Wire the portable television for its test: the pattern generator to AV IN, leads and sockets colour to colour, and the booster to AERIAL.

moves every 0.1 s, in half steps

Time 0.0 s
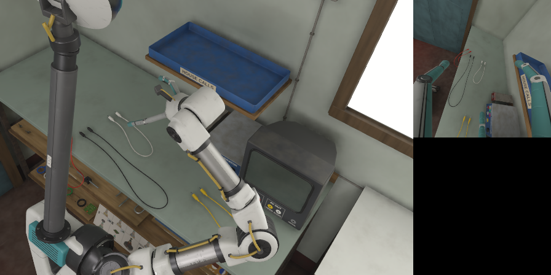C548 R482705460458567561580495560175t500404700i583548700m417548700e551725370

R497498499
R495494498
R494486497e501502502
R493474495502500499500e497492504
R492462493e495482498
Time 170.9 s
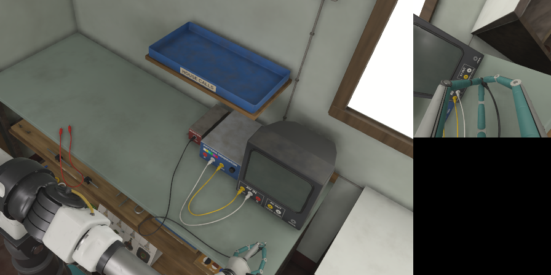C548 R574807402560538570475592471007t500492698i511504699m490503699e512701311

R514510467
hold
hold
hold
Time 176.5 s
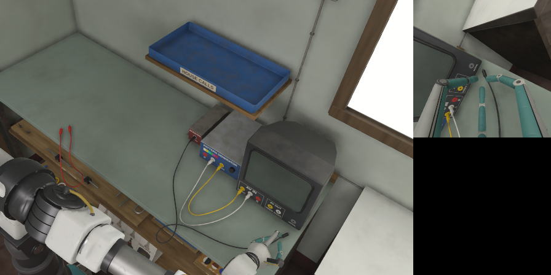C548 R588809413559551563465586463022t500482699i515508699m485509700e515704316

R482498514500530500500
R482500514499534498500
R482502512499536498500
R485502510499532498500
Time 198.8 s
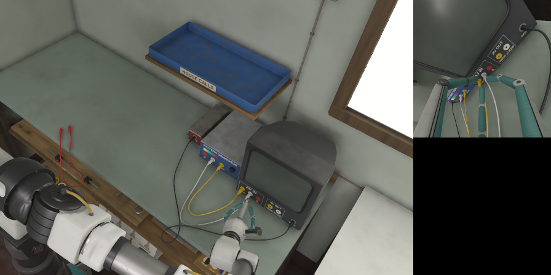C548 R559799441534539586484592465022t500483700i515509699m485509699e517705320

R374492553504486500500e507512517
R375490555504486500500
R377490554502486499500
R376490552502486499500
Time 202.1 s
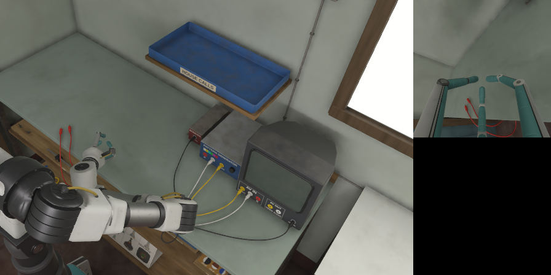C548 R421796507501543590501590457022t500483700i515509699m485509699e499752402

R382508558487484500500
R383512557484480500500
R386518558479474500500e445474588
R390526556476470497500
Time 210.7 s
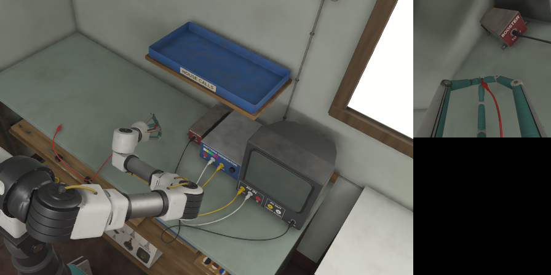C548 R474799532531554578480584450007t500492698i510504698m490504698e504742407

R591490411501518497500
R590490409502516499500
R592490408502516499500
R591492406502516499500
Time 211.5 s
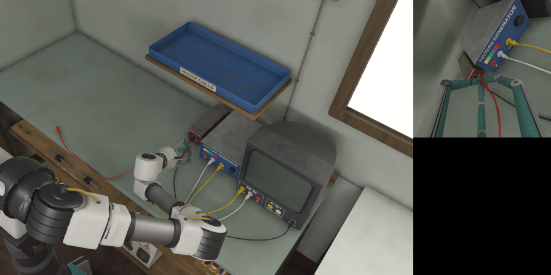C548 R508797499547552571471585456007t500492698i510504698m490504698e518736374

R586496402502514499500
R582498400501514497500
R582500398501514497500
R580502399499512498500m510498496
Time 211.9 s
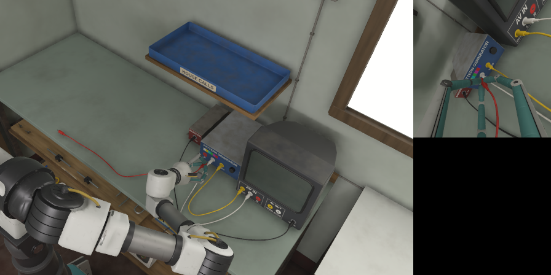C548 R524797481553551568469586459007t500492698i510504698m490504698e521731357

R579504397500512500500e504450405
R577506398500510500500
R574508397500510500500m509498497
R572510396500508500500
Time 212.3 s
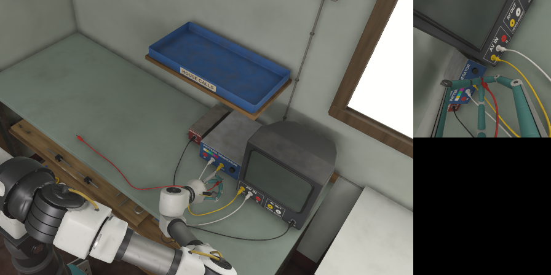C548 R538799462557552564466586461007t500492698i510504698m490504698e521723340

R571512394500506500500
R568514394500506500500m510498497
R565516393
R562518395498504501500
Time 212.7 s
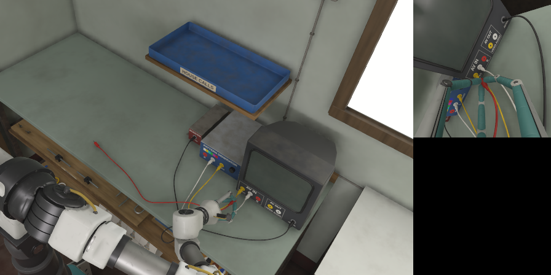C548 R551802443559551562465586463007t500492698i510504698m490504698e518714326

R558520397
R557522395
R556524393498500501500
R555524394
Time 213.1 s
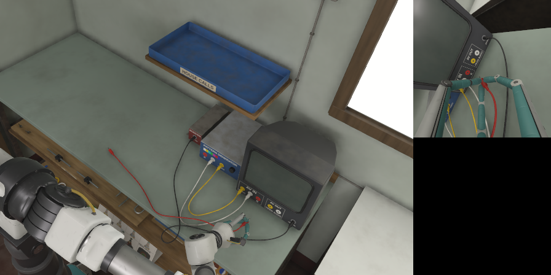C548 R562806424559552561464585462007t500492698i510504698m490504698e515706316

R554524401498498501500
R549526431498488501500
R542526460496480502500
R528520481
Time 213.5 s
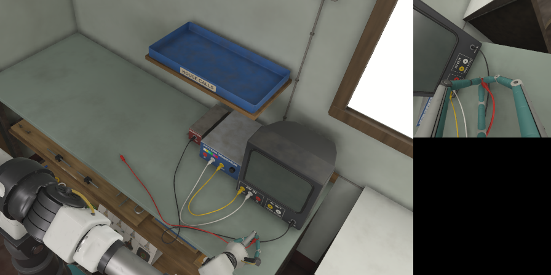C548 R570811413554553565466585459007t500492698i510504698m490504698e513702313

R513510491496492502500
R500500500
hold
hold
hold
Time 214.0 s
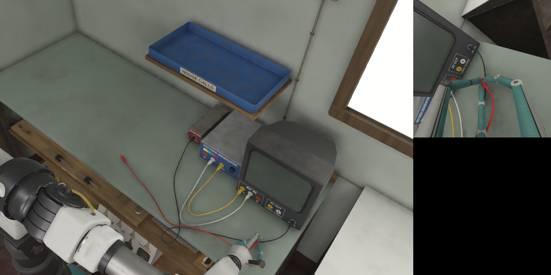C548 R571813412552554566466584457007t500492698i510504698m490504698e513702313

Ri490498497
R495494503
R493492504
hold
hold
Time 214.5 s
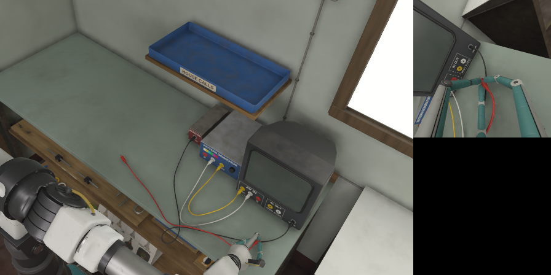C548 R571812412552554566466584457007t500492698i510504698m490504698e513702313

hold
R494502531500488500500
R493506558500478500500
R496510577498474501500
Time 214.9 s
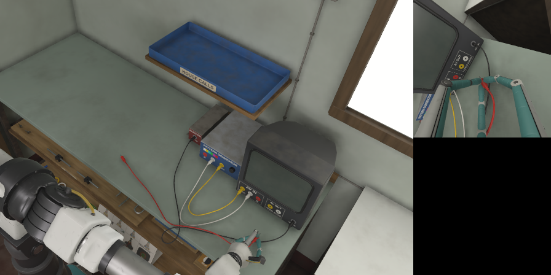C548 R570813417548554569469584456007t500492698i510504698m490504698e514703315

R501510579498478501500
R503506573498484501500
R504502571498488501500t500504499i492497498m508497498
R504502568498492501500
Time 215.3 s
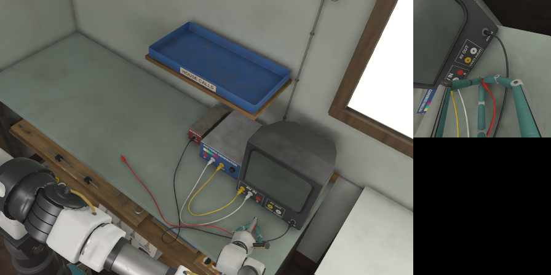C548 R571815430540555574474584452007t500492698i510504698m490504698e517709321

R504500563499494498500t500503499e520518550
R500502552e515514542
R498504535e511514533
R494504519500500500500t500499500i495499498m505500498e506512520
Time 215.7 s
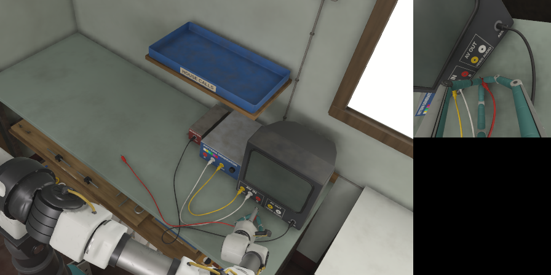C548 R572816440538555574476584451006t500493698i510504699m490503699e520711328

Rt500493501i500502500m500503500
Rt500490502i504504501m496505501
Ri504504501m496505501
Ri504503500m496503500
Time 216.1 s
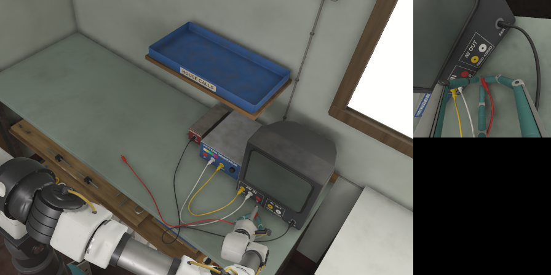C548 R573816441538555574475584451018t500484700i513507699m487507699e520712329

hold
Ri502502500m498502500
R493496499m498502501
R491486496i501502501
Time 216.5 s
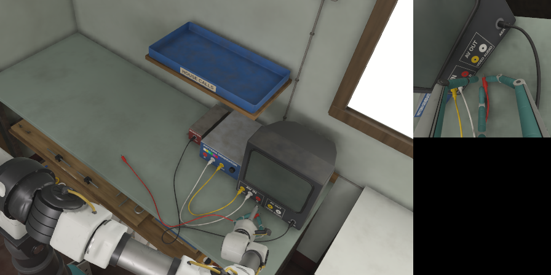C548 R573816441538555574475583451021t500483700i515508699m485508699e520712329

R488476490500498500500i501502501m499502501
R486472482498494501500
R482474475496490502500i499499500m501500500
R485478472495488503500m501499500
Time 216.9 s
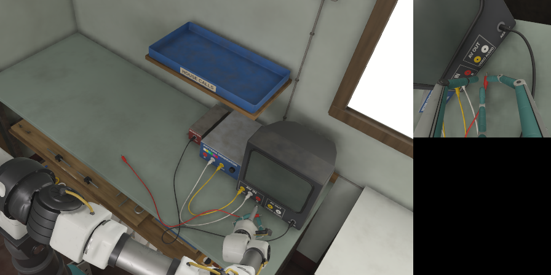C548 R571812438535556575477583449023t500483700i516510700m484510700e520707326

R486484469492488502500
R487486471492488502500
R488488473492488502500
R490488473495490503500
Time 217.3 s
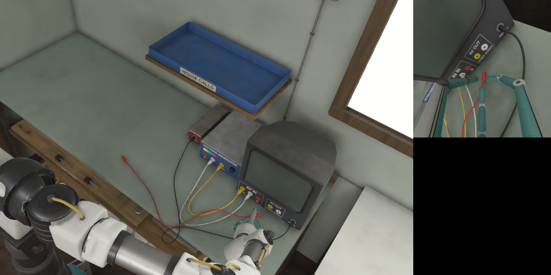C548 R569810433529559575479581444022t500483700i515509700m485509700e520699325

R492492477495492503500
R495494482496494500500
hold
hold
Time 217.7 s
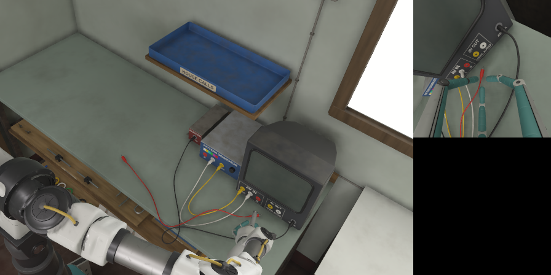C548 R568810430525561575481579442022t500483700i515509700m485509700e520695325

R496496497
hold
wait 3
R499494498
hold
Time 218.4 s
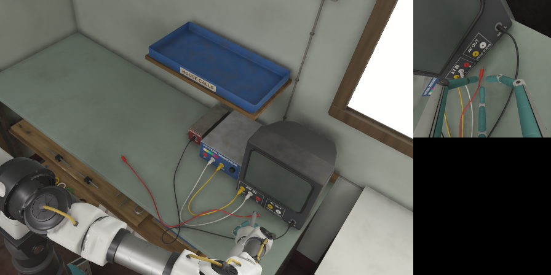C548 R568810430525561575481579441022t500483700i515509700m485509700e520695325

R498494496
hold
hold
hold
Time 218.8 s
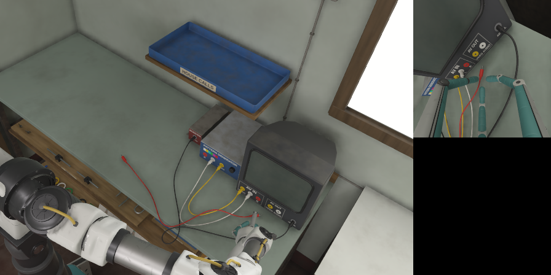C548 R568810429525561575481579442022t500483700i515509700m485509700e520695325

R493498504504502500500
R493496504510504497500
R491498500512504498500
R496494500513504495500
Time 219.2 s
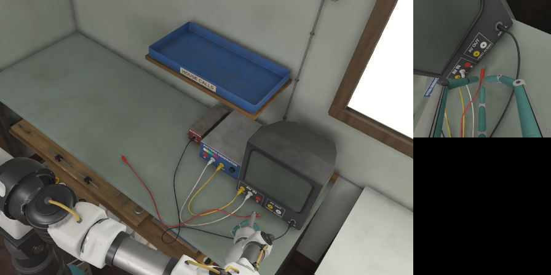C548 R567810430527558577481581445022t500483700i515509700m485509700e519699322

R495494503515504494500
R497496506517506493500
R493498508519512492500
R491498514522518491500
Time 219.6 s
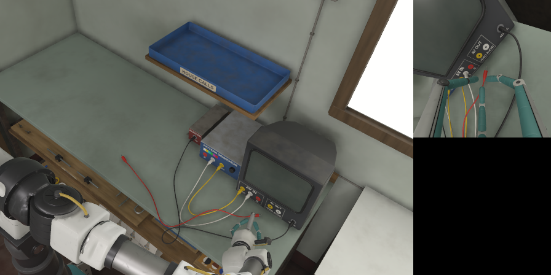C548 R567809431531550581482587454022t500483700i515509700m485509700e518703321

R491496514512526493500
R493494513501532497500
R491492514489534506500
R490492515485534510500
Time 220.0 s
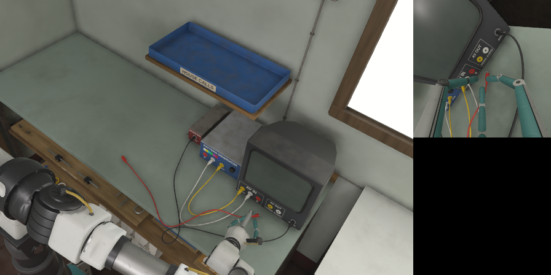C548 R567809433546547575475588460022t500483700i515509700m485509700e517707322

R492492515483534511500
R491494514484534513500
R492498511484532513500
R493498508484532513500
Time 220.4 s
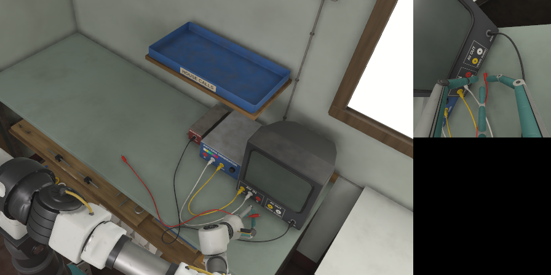C548 R567808435555558560460582458022t500483700i515509700m485509700e518708324

R495498507486526512500e507510517
R494496506490522510500
R495498503494514506500
hold
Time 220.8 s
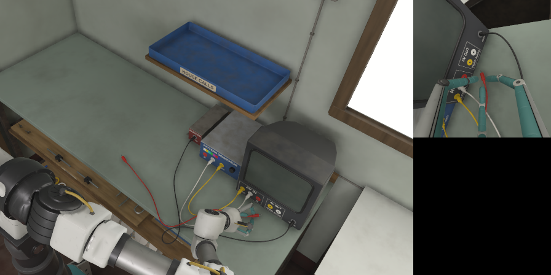C548 R566809435558565548449576459022t500483700i515509700m485509700e519709327

hold
hold
R498496501500500500500
hold
R502498504t500498500i501501500m499501500
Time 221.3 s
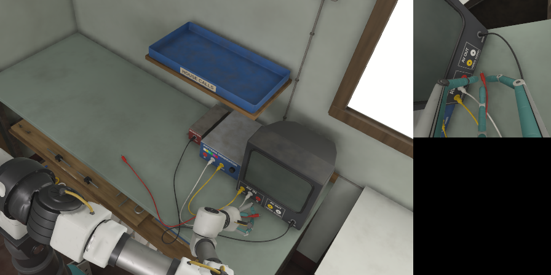C548 R566809436559566547449575459022t500483700i515509700m485509700e519710327

R510502510498500501500
R522508520497500504500
R534514530496498505500
R536520529
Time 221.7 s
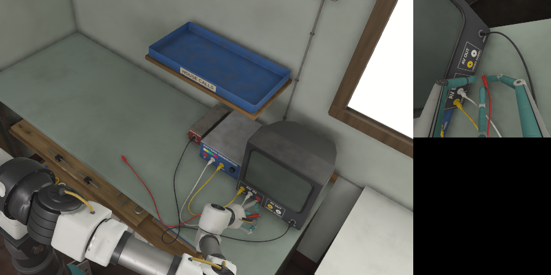C548 R571812439557568547448574457025t500481700i516510700m484510700e521711330

R525524521
R513524511
R502522504
R500518500
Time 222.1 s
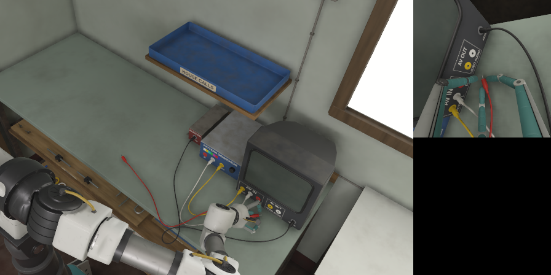C548 R574816441557568547448573457023t500481700i516508699m484508699e521714335

hold
R497508499
Ri501504501
Rt500505500i497501501m503502501
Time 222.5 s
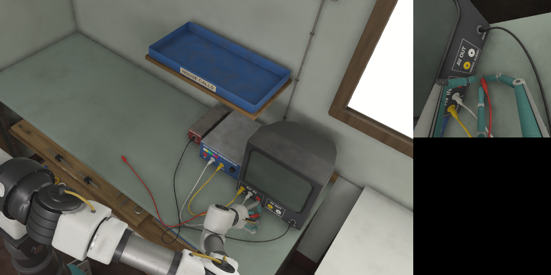C548 R574817441557568547448574457021t500481700i515506699m485506699e522714335

Rt500506500i496501501m504501501
Ri496501501m504501501
Rt500504498i495501499m505501499
R497500499t500504498i493500498m507500498
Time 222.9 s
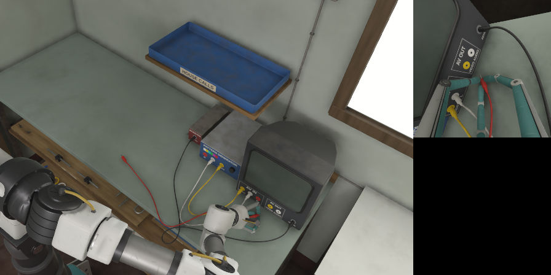C548 R574817441557568547448573457011t500489699i512503699m488503699e522714335

R498494501t500504498i493499498m508499498
R499488498t500505499i492499498m509499498
R509484495500502500500m508498498
R519484490500504500500t500502500i491497497
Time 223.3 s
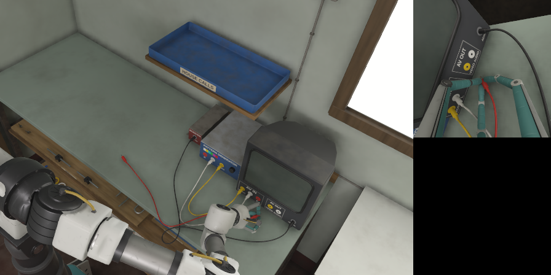C548 R575816441557568546447573457007t500493698i511504699m490503699e521714334

R533488485500506500500i490496497
R542492482500506500500
R548494479500508500500i491497497m508498497
R543496479500508500500
